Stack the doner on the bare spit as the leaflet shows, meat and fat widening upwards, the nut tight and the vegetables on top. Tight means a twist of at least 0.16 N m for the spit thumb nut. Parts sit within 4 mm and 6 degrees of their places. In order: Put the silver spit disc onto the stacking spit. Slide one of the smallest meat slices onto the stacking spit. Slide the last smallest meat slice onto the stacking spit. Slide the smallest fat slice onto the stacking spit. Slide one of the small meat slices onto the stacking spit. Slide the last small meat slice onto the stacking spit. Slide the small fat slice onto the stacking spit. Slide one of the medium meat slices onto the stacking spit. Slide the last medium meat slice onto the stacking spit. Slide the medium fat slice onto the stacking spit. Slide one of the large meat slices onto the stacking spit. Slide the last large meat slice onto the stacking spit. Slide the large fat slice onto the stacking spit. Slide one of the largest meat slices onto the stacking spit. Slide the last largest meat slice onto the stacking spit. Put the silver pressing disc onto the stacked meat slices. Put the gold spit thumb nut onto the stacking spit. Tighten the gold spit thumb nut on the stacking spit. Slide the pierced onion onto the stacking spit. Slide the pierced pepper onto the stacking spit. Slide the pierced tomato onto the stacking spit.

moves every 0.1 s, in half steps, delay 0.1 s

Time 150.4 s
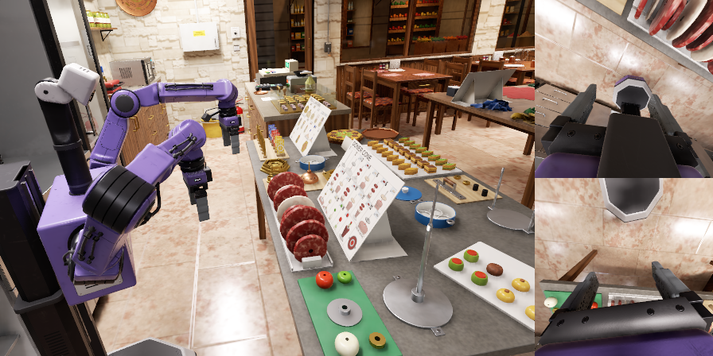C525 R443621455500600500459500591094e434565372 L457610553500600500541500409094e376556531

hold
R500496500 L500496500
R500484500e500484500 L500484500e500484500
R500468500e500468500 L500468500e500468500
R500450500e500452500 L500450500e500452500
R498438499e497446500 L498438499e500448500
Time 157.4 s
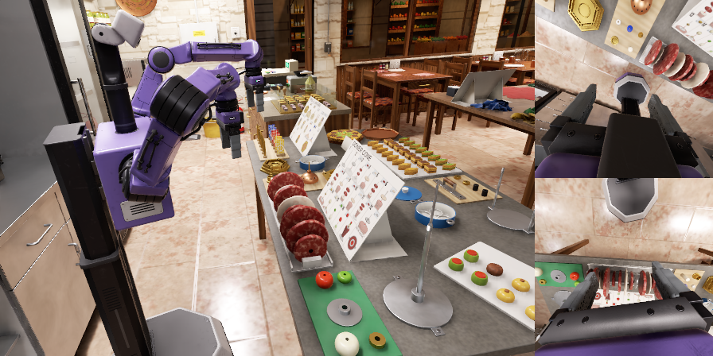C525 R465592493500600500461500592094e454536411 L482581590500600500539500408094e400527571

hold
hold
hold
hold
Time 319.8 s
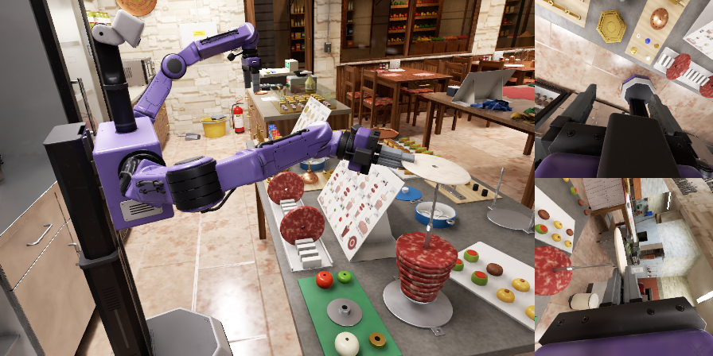C525 R577579421591517463516401494007e461569389 L478566620500600500539500408094e406535584

R505526494
R500512500
R499506502
hold
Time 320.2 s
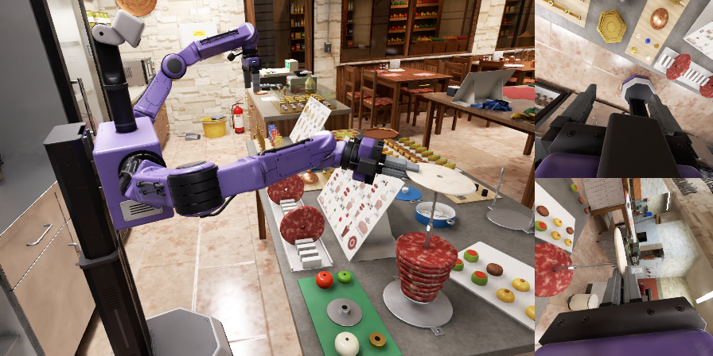C525 R577583421591517463516401494007e462570388 L478566620500600500539500408094e406535584

hold
hold
R500506503
R499518504500498497500
R499538504
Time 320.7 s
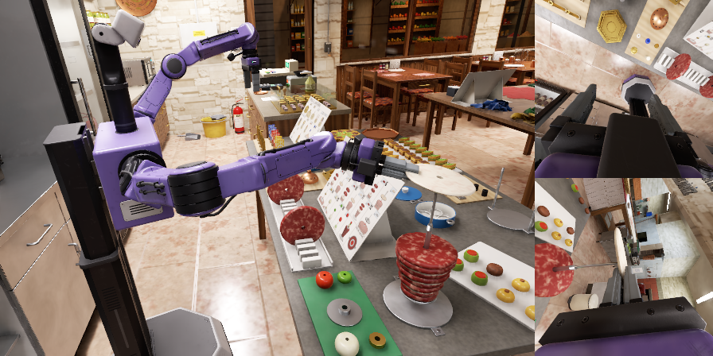C525 R577584421591517463516401494007e462570389 L478566620500600500539500408094e406535584

R500558503
R503580500
R504600498
R504610498
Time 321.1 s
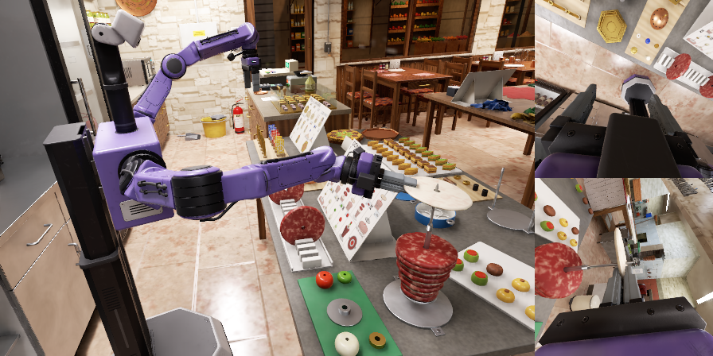C525 R578594421592516463515401494007e463572389 L478566620500600500539500408094e406535584

R503608500
R500588500
R500568500
R500548500
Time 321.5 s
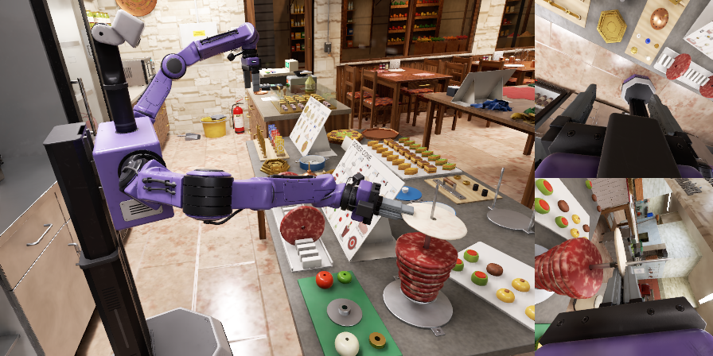C525 R578612421592516463515401494007e466574391 L478566620500600500539500408094e406535584

R500544500
R501548498500500500500
R500550500498500496500
R500548500496500495500e515514513
